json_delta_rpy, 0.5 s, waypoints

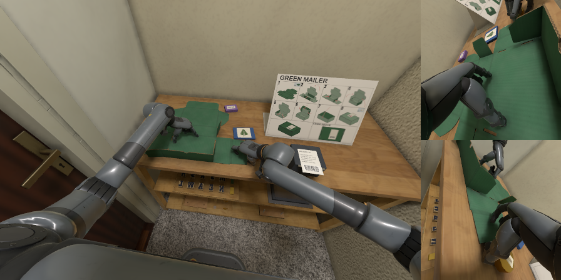R 549 -84 6, 23 3 -97, 61 77 17, 30, tips 15 14 108, 27 77 109, 6 44 75, -13 40 66. L 624 207 14, 1 1 -100, -57 82 0, 70, tips 17 11 121, 29 -106 123, 6 -44 75, -13 -41 67. Base. Head 8 50. Camera 120 9 616, 64 9 -76, 14 -99 0

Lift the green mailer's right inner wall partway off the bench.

{"right": {"position": {"x": 2.6, "y": 1.4, "z": 12.9}, "rotation": {"roll": 0.3, "pitch": 0.1, "yaw": 0.0}, "grip": 0.30, "thumb": {"thumb_x": 3.4, "thumb_y": 2.4, "thumb_z": -0.4}, "index": {"index_x": 0.5, "index_y": -0.2, "index_z": 0.1}, "middle": {"middle_x": 0.0, "middle_y": 0.1, "middle_z": -0.5}, "ring": {"ring_x": -0.1, "ring_y": 0.0, "ring_z": -0.4}}, "left": {"position": {"x": -0.9, "y": 0.6, "z": -19.1}, "rotation": {"roll": -0.4, "pitch": 0.4, "yaw": -0.2}, "grip": 0.56, "thumb": {"thumb_x": 0.6, "thumb_y": -4.9, "thumb_z": 1.0}, "index": {"index_x": 0.0, "index_y": -2.8, "index_z": -1.9}, "middle": {"middle_x": 0.0, "middle_y": -0.2, "middle_z": 0.0}, "ring": {"ring_x": 0.2, "ring_y": 0.3, "ring_z": 0.8}}, "head": {"pan": 0.1, "tilt": 0.0}}
